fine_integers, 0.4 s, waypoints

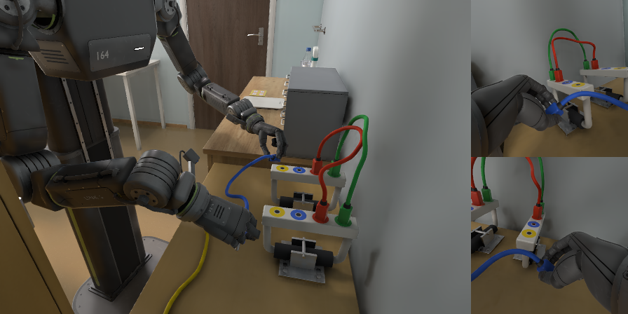R 501 -165 876, 8 47 -88, 100 -4 7, 15, tips 12 24 104, 20 51 106, 5 52 105, -8 34 49, -18 33 45. L 476 141 877, 39 -57 -72, -88 -2 -47, 14, tips 13 -24 105, 20 -51 106, 6 -50 105, -9 -36 47, -18 -35 43. Base. Camera 639 -521 1246, -34 80 -49, 92 40 0
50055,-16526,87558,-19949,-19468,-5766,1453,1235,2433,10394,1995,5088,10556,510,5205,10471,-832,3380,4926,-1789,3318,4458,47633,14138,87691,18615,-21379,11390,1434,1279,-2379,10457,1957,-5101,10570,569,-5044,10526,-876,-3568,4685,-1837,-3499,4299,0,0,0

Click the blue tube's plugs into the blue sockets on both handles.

52797,-14405,92641,-18464,-16823,-8784,0,1530,4488,9659,1807,4020,10163,519,4325,10091,-840,3436,4842,-1765,3361,4369,50201,11097,91266,17162,-17627,13420,4,1560,-4562,9702,1805,-3857,10071,494,-4085,10018,-894,-3589,4658,-1805,-3497,4297,-13,-1,0
